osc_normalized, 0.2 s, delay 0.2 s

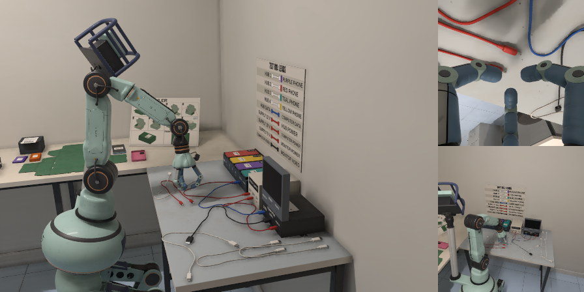R 310 -109 62, 5 -23 -97, 22 -95 23, 27, tips 0 -21 132, 19 11 133, -19 11 133. Base. Camera 89 -1595 710, 22 93 -30, 97 -24 -2

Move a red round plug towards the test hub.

[0.000, 0.000, 0.000, 0.000, 0.000, 0.000, 0.79, 0.000, 0.084, -0.058, 0.000, 0.000, 0.000, 0.000, 0.000, 0.000, 0.000, 0.000, 0.000]
